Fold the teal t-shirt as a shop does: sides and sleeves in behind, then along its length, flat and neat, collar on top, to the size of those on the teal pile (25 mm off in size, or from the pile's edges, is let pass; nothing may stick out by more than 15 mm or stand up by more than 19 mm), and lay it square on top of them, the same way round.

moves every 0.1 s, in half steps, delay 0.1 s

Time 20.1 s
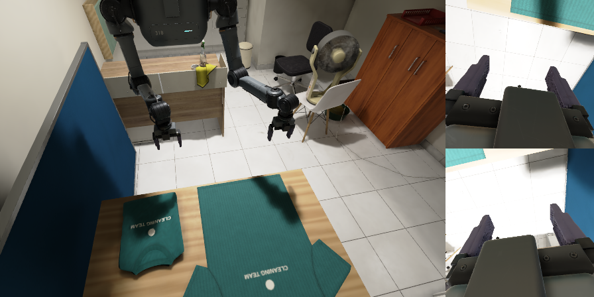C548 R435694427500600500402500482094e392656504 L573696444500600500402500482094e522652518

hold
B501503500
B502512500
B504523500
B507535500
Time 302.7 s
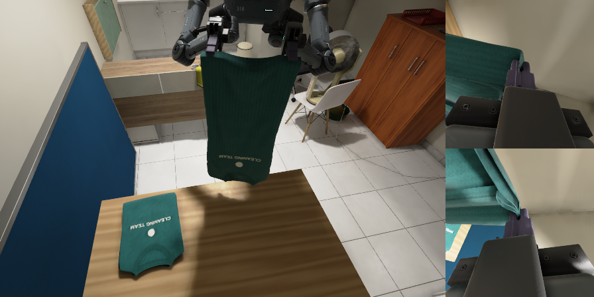C548 R490577421484521404496402479004e456617512 L554577410484520403497402480005e618617486

B477566456
B477565457
B478563458
B479561460
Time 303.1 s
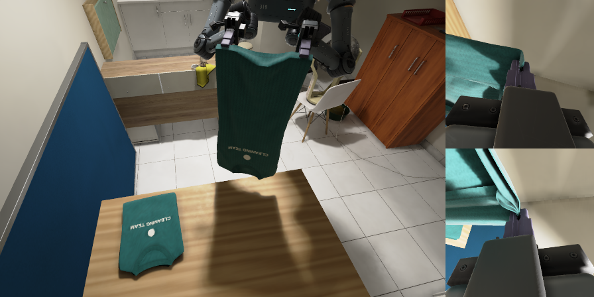C548 R503577434471521407494402480004e481617529 L564577415471520407494402481005e638617481

B480558462
B480555464
B481551466
B483546469
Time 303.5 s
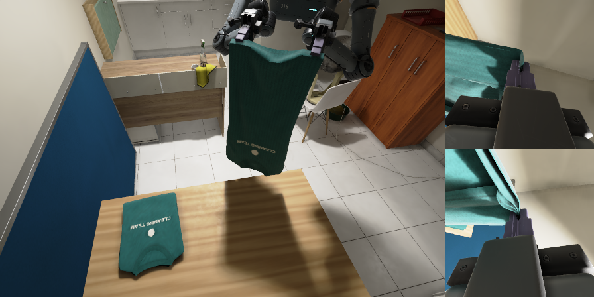C548 R515577444460521411491402481004e505617542 L574577418460520411492402482005e655617475

B485541472
B487536476
B489531480
B491525483
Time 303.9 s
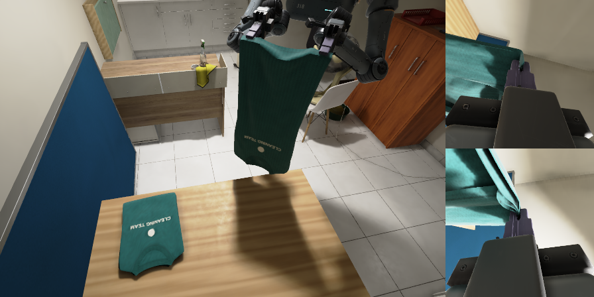C548 R524577451452521415490402482004e523617549 L581577420452520415490402482005e666617469

B492520487
B494514491
B497507495
hold
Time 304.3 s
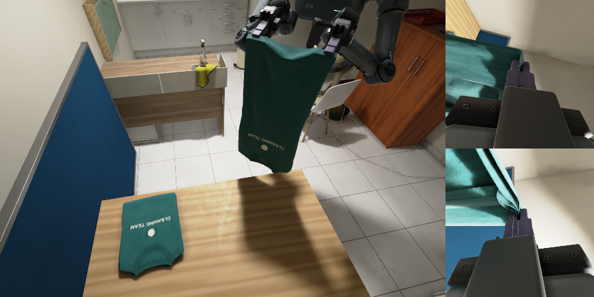C548 R529577454448521417489402482004e532617551 L584577420449520417489402483005e672617466

hold
hold
hold
hold
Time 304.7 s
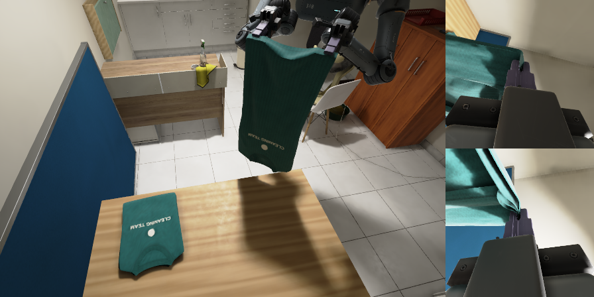C548 R529577454448521417489402482004e532617552 L584577420448520417489402483005e672617466

hold
hold
hold
hold
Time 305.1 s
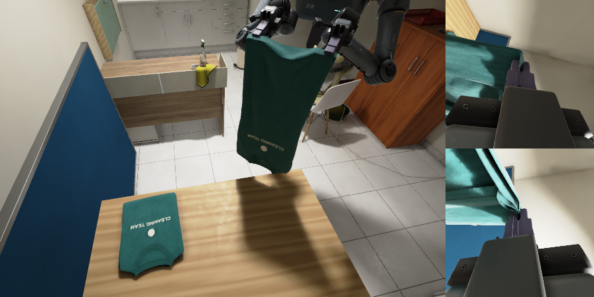C548 R529577454448521417489402482004e532617552 L584577420448520417489402483005e672617466

hold
hold
hold
hold
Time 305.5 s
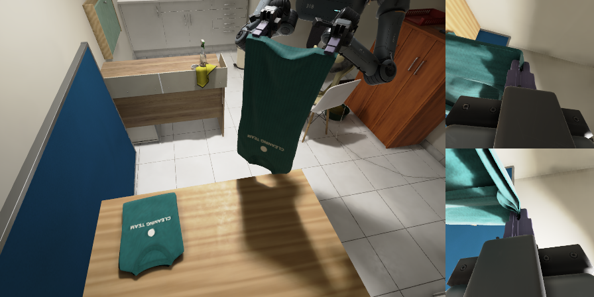C548 R529577454448521417489402482004e532617552 L584577420448520417489402483005e672617466

hold
hold
hold
hold
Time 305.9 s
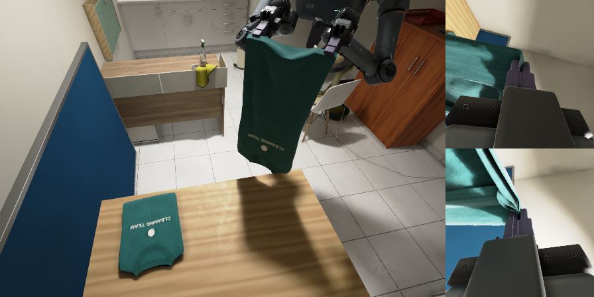C548 R529577454448521417489402482004e532617552 L584577420448520417489402483005e672617466

hold
hold
hold
hold
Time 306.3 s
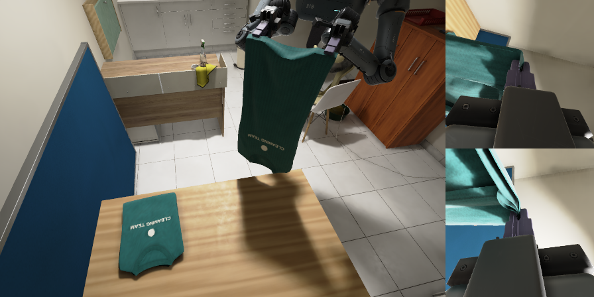C548 R529577454448521417489402482004e532617552 L584577420448520417489402483005e672617466

hold
hold
hold
hold
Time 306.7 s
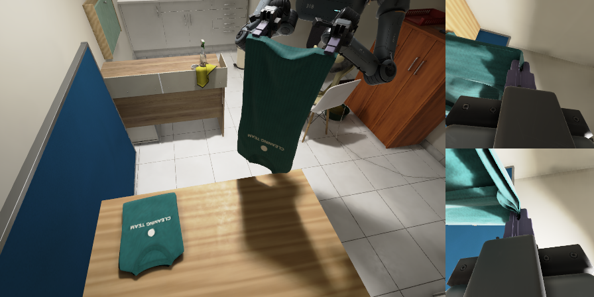C548 R529577454448521417489402482004e532617552 L584577420448520417489402483005e672617466

Re486490501
Re453462501
Re429438504
Re428428507
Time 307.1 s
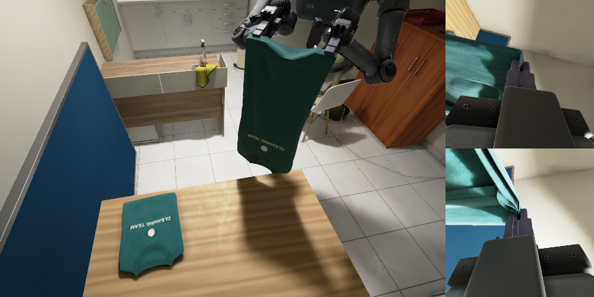C548 R529577454448520417489402483004e528613552 L584577420448520417489402483005e672617466

Re436430509
Re445436511
Re454444515
Re463456520
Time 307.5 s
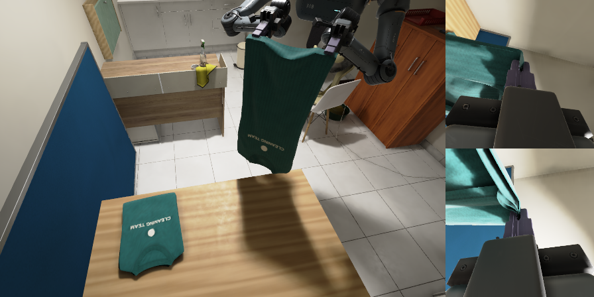C548 R529577454448520417489402483004e513597554 L584577420448520417489402483005e672617466

R502500502e472468524
Re479478525
Re482482524
Re485488526
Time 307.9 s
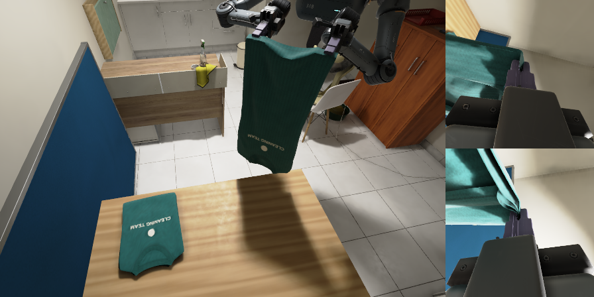C548 R529577454448521417489402482004e506588558 L584577420448520417489402483005e672617466

R502500500e489492527
Re490494522
Re494494520
Re495496517
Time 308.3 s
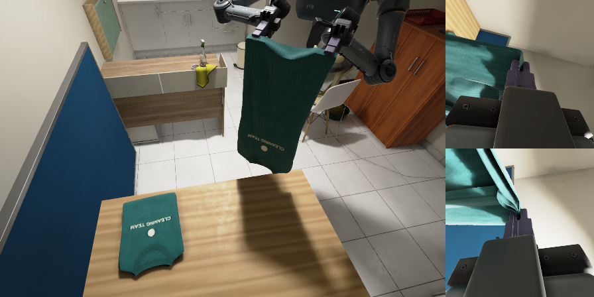C548 R529577454448520417489402483004e503585563 L584577420448520417489402483005e672617466

Re495496517
Re497498515
Re498500513
Re502500508
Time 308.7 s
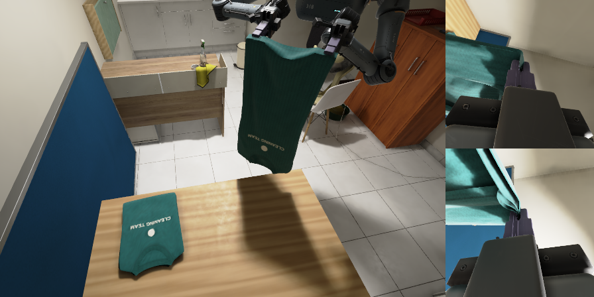C548 R529577454448520417489402483004e501584567 L584577420448520417489402483005e672617466

R506500501500500498500 L504500497
R512500500499498494500 L507500494500500498500
R516496497496498493500 L511498494497502496500
R522498496496498493500 L514498491497502496500
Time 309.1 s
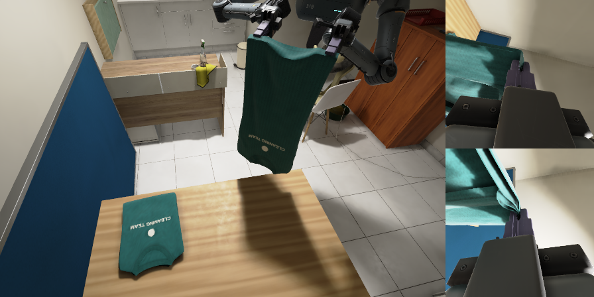C548 R531577454449521417486402483004e502586567 L585577419448520417489402483005e673617466

R530494496496498491500 L518498488497502496500
R538496496495498485500 L521494483495504495500
R546496495492496481500 L527494480494504493500
R550494494490494482500 L531494479494504493500
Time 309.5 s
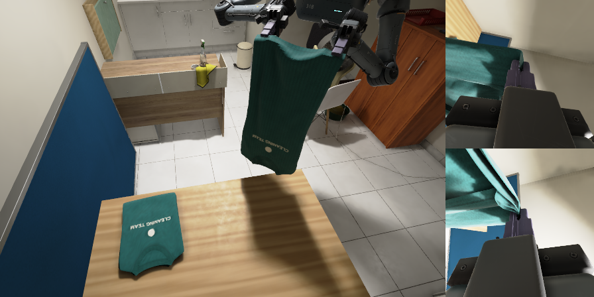C548 R538576453453523415478403487004e504588563 L590576416447520417484402486005e679621469

R556492493490494480500 L532492477494504493500
R558492492491496477500e523516471 L534494475494504491500e483542569
R559492490491494477500e524516469 L535494472492504491500e465536570
R557492490491494477500e520506467 L533494473492504491500e447530568
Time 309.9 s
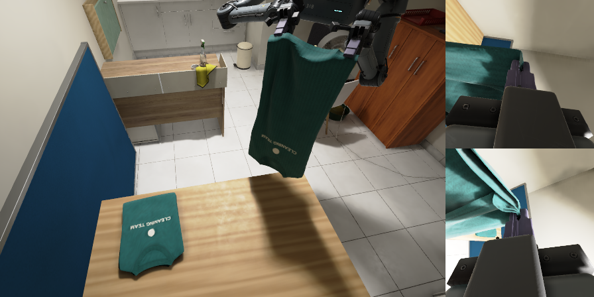C548 R551574451460523411463408493004e507590557 L597575410446520418478403490005e679629482

R560494492491494477500e518500468 L533494473494504491500e431518561
R557492490490494480500e516492468 L533490471494504491500e421504551
R557492490491494477500 L533492471494504491500e414494538
R559492490491494477500 L533492471494504491500e415482523
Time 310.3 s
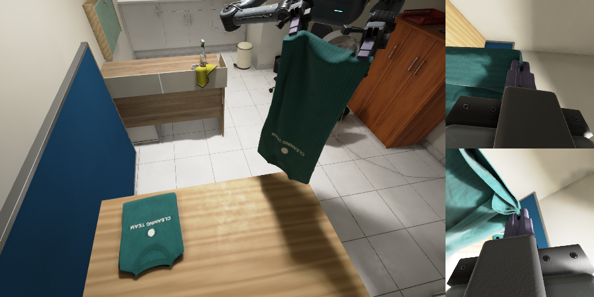C548 R564573449468523408448415497004e511590550 L604573404445520419472404495005e664634496

R559492490489496478500 L533492471494504491500e426474507
R557490488489496478500 L531492471494504491500e438468488
R557492488493494475500 L530492469494504489500e452466473
R561494490495492475500 L530492469494504489500e462464463
